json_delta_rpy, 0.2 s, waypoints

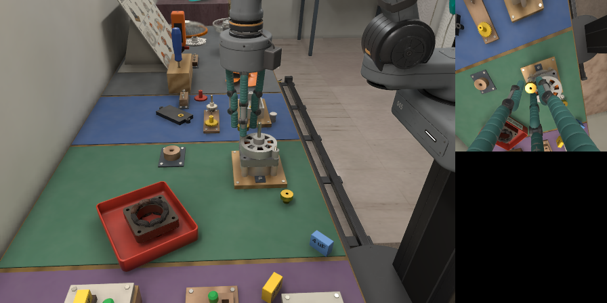R 507 -12 103, 0 0 -100, -92 -39 0, 33. Base. Camera 569 663 489, -3 -83 -56, -100 4 -1

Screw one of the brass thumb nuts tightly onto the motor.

{"arm": {"position": {"x": 0.7, "y": -0.2, "z": 0.0}, "rotation": {"roll": 0.0, "pitch": -0.1, "yaw": 26.3}}}
